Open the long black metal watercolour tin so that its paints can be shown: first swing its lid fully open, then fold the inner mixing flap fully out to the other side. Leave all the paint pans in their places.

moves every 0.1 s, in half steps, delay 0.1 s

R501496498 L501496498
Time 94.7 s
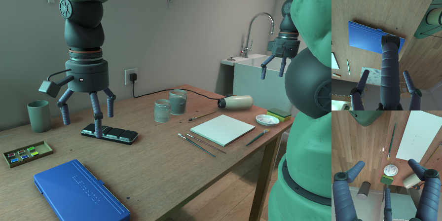C523 R605556461500600500400500504102e646457393 L458562369500600500600500496102e515441338

R501500498 L501500498
R501510498e497516503 L501510498e496516502
R503526497e499530502 L501524498e499530502
R503544497e497546503 L503542497e496544502
R503554497e499554504 L503554497e492552504
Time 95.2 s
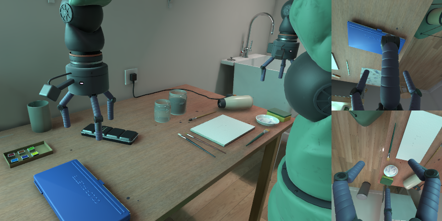C523 R605560461500600500400500504102e646461394 L458565369500600500600500496102e514444338

R501560498e498560506 L503560497e492558504
R501562498e499564504 L501562498e495562503
R501560498e499564502 L501558498e499564502
R503556497e499562502 L503556497e499560502
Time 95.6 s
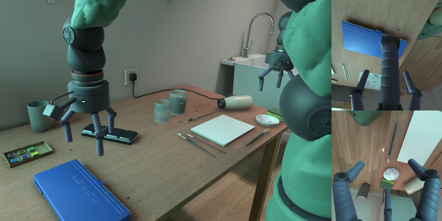C523 R605570461500600500400500504102e645470394 L458576369500600500600500496102e513454338

R503554497e499558502 L503554497e499558502
R503550500e499556502 L501550498e496556502
R503550500e499556502 L501550498e496554502
R501546498e499554502 L501546498e499552502
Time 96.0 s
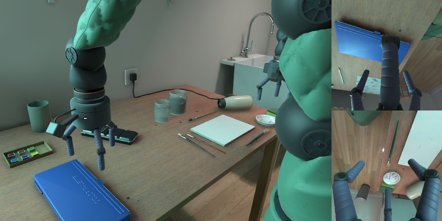C523 R605579461500600500400500504102e645479394 L458584369500600500600500496102e513462338

R503546497e499554502 L504548498e500554500
R503550497e499556502 L501550498e500556500
R503552497e499558502 L501552498e499556502
R501550498e497556503 L501550498e497554500
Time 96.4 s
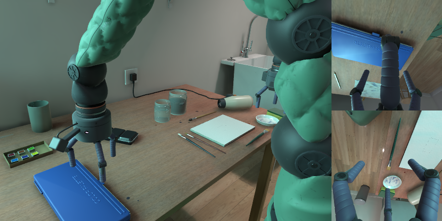C523 R605587461500600500400500504102e645487394 L458593369500600500600500496102e514471338

R501544498e500554500 L501544498e501554498
R501536498e498548499 L503534497e505546497
R501520498 L501518498
hold
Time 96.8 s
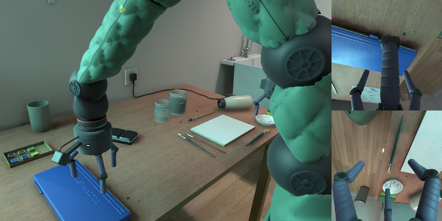C523 R605594461500600500400500504102e646494393 L458599368500600500600500496102e514478338

hold
hold
hold
R478498495496514507493 L501494508503502500485
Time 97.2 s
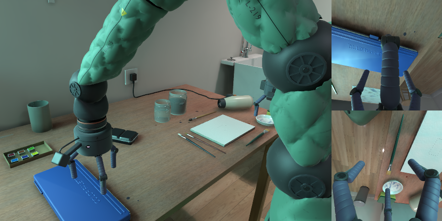C523 R605594461500600500400500504102e646495393 L458599369500600500600500496102e514478338

R452496492490526515486 L502490520503504500471
R418494490485538521500 L499484536506506499500
R396492488484542523479 L499480546506508499460
R384492488484544523500 L499478551506508499467
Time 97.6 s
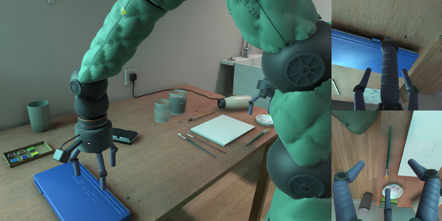C523 R595593460491599494402492520096e642497395 L458598373500600502600500494074e514478339

R376492487485544524478 L498478553506508499470
R376492487484544526500 L498478556506508499500
R375492488484544526493 L498478556506508499478
R375492488484544526500 L498478556506508499500
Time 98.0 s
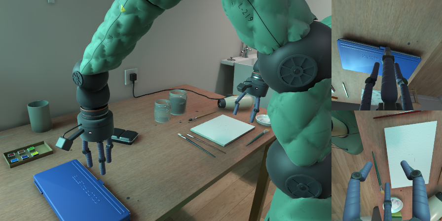C523 R575593458477597490412483544068e635500397 L457595382501600504599500489036e513479340

R375494488484544526492 L498478556507506498478
R375494488484544526500 L498480556507506498500
R375494488484544526497 L498480556507508498478
R375496488484544526500 L498482556507508501500
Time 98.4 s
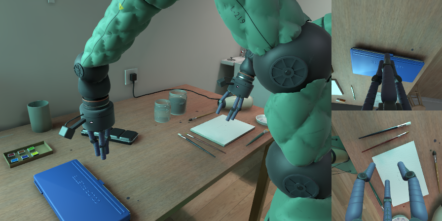C523 R555592457462592489427478565057e628504398 L457592391502600507599499486007e512480342

R374496490484544526500 L498482556506508499500
R374496490484544526500 L500484557506506499500
R375496491484544526500 L499484558506508499500
R375498491484546526500 L499488558507508498500
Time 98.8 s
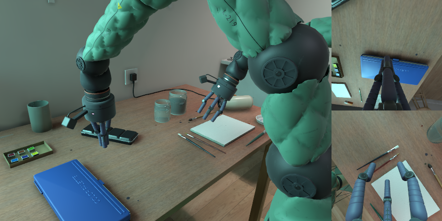C523 R535592455448585491448477582057e620507398 L456590400503599510598499482002e510481345

R376500494484546526500 L497488557508508499500
R376502494484546526500 L499490558
R376502494484544526500 L499492558506506499500
R377504495484544526500 L499496558506508499500
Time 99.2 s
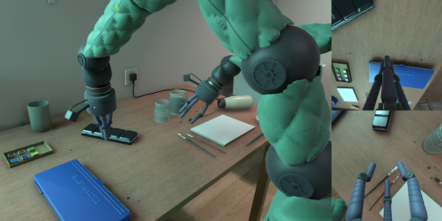C523 R516593454436577498472480594057e611512397 L456589409504599513598499478002e508483349

R377506495485544524500 L500502557506508499500
R378510498485546524500 L498508556507508501500
R379512499485546524500 L499518551507508501500
R381520501484546526500 L500528544508508499500
